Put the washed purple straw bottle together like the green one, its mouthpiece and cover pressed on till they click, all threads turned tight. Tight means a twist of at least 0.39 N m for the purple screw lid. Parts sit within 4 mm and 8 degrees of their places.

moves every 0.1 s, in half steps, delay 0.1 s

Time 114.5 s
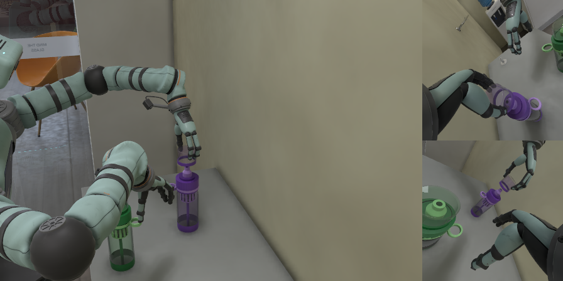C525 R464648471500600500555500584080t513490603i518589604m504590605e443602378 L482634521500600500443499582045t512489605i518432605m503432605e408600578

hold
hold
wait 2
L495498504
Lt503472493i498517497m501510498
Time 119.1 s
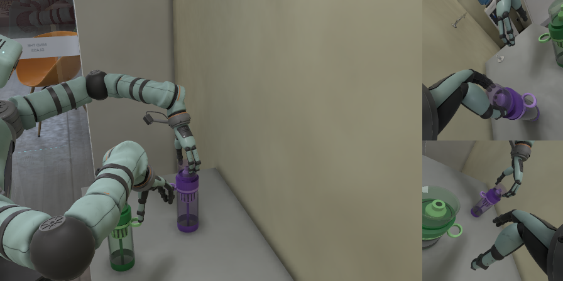C525 R464648471500600500555500584080t513490603i518589604m504590605e443602378 L481646521500600500443500582047t512491604i517431605m504431606e408606580

hold
hold
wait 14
L498500501
L498502501
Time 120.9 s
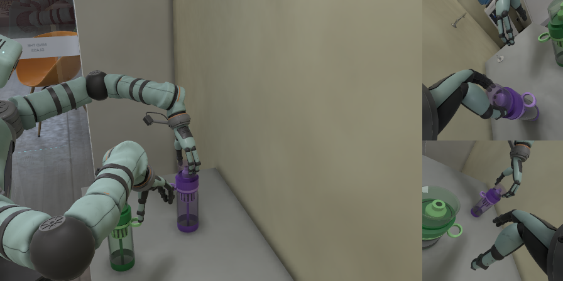C525 R464648471500600500555500584080t513490603i518589604m504590605e443602378 L481646521500600500443500582047t512491604i517431605m503431606e408606580

L498506501
L496510501
L496514501
L498518501
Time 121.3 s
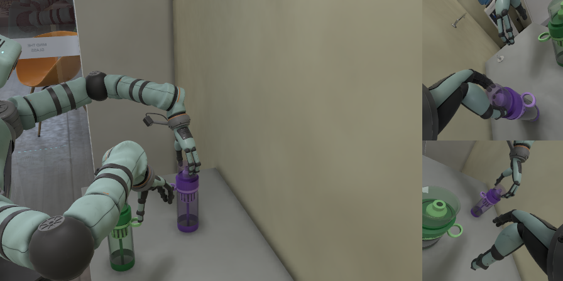C525 R464648471500600500555500584080t513490603i518589604m504590605e443602378 L481647521501600500443500582047t512491604i517431605m503430605e408606581

L499522503
L499524503
hold
hold
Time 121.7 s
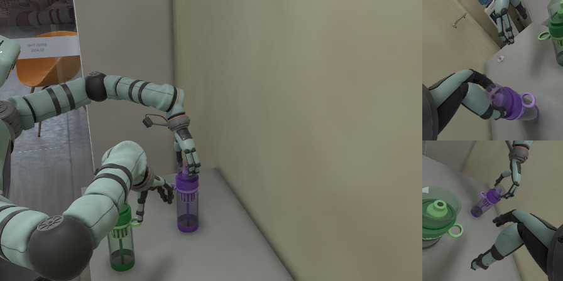C525 R464648471500600500555500584080t513490603i518589604m504590605e443602378 L481647521501600500442501582047t511491604i517431605m503431605e408607580

hold
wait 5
L499514503t503476496i500515498m500508499
L499508503t501491500i500506500m500503500
L499504503501502502500t500501500i500499500m501500500
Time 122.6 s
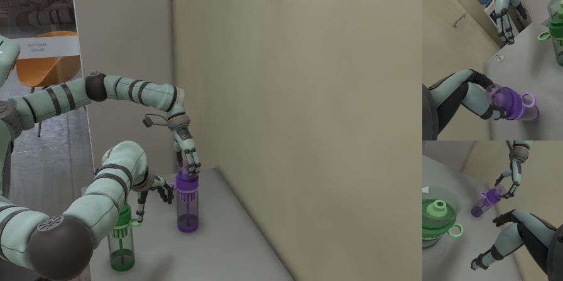C525 R464648471500600500555500584080t513490603i518589604m504590605e443602378 L481647521501600500443500582048t511492604i517431605m503430605e408607580

L497500503t500501500m500499500
L497498503t500501500i500498500m500498500
Lt500501500i500498500m500498500
Lt500505500i500495500m500495500
